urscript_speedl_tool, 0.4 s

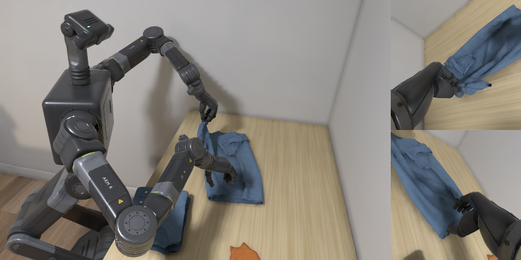R 80 727 801, 7 100 3, 90 -8 42, 43, tips 15 18 125, 21 76 125, 4 76 125, -12 77 122, -27 79 109. L 39 661 1115, -18 98 1, -98 -18 5, 0, tips 14 -40 125, 22 -53 126, 5 -50 125, -13 -47 121, -27 -48 110. Base. Camera 791, 0 54 84, 100 1 0

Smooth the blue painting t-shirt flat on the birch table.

speedl(in_tool([0.000, 0.000, 0.000, 0.00, 0.00, 0.00]), a=5) # right
rq_move(140) # right
set_thumb([0.000, 0.000, 0.000]) # right
set_index([0.000, 0.000, 0.000]) # right
set_middle([0.000, 0.000, 0.000]) # right
set_ring([0.000, 0.000, 0.000]) # right
set_little([0.000, 0.000, 0.000]) # right
speedl(in_tool([0.005, -0.096, -0.012, -0.16, 0.00, 0.04]), a=5) # left
rq_move(255) # left
set_thumb([0.000, 0.000, 0.000]) # left
set_index([0.000, 0.000, 0.000]) # left
set_middle([0.000, 0.000, 0.000]) # left
set_ring([0.000, 0.000, 0.000]) # left
set_little([0.000, 0.000, 0.000]) # left
set_base([0.000, 0.000, 0.000])
